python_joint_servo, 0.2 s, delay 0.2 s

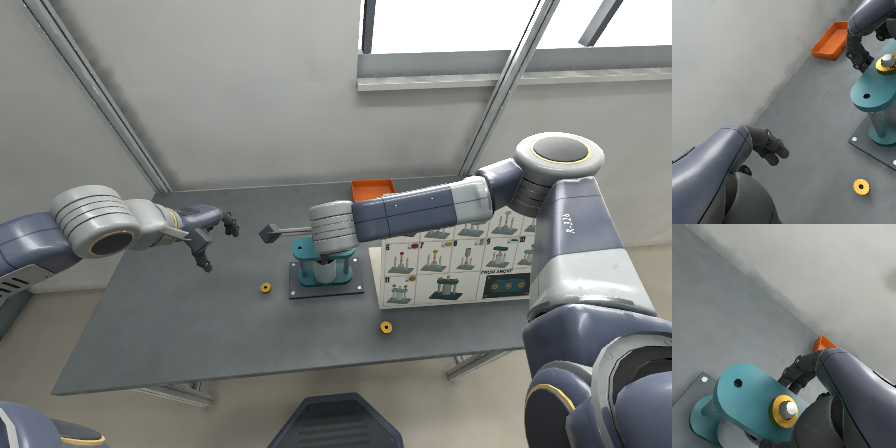R joints 18 91 -101 107 50 -81 96, 457 -8 156, 0 0 -100, 100 1 0, 53, tips 16 13 124, 23 81 125, 6 81 125, -10 40 60, -21 40 54. L joints 72 95 -92 122 72 -54 37, 436 209 206, 0 0 -100, -94 34 0, 76, tips 15 -1 124, 24 -92 125, 6 -92 126, -10 -41 66, -21 -39 60. Torso joints 592. Base. Head -5 50. Camera 111 -5 649, 64 -6 -77, -9 -100 0
right.servo_j([0.306, 1.584, -1.767, 1.875, 0.865, -1.416, 1.681])
right.gripper.move(0.053)
right.move_thumb(0.016, 0.013, 0.124)
right.move_index(0.023, 0.081, 0.125)
right.move_middle(0.006, 0.081, 0.125)
right.move_ring(-0.010, 0.040, 0.060)
right.move_little(-0.021, 0.040, 0.054)
left.servo_j([1.261, 1.659, -1.611, 2.128, 1.248, -0.943, 0.649])
left.gripper.move(0.076)
left.move_thumb(0.015, -0.001, 0.124)
left.move_index(0.024, -0.092, 0.125)
left.move_middle(0.006, -0.092, 0.126)
left.move_ring(-0.010, -0.041, 0.066)
left.move_little(-0.021, -0.039, 0.060)
torso.move(0.592)
base.move(0.000, 0.000, 0.000)
head.move(-0.086, 0.872)

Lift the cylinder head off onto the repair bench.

right.servo_j([0.314, 1.692, -1.667, 1.885, 1.003, -1.458, 1.632])
right.gripper.move(0.038)
right.move_thumb(0.017, 0.043, 0.118)
right.move_index(0.022, 0.067, 0.123)
right.move_middle(0.006, 0.064, 0.121)
right.move_ring(-0.010, 0.041, 0.057)
right.move_little(-0.021, 0.041, 0.052)
left.servo_j([1.263, 1.674, -1.589, 2.127, 1.276, -0.952, 0.642])
left.move_ring(-0.010, -0.041, 0.065)
left.move_little(-0.021, -0.039, 0.059)
torso.move(0.586)
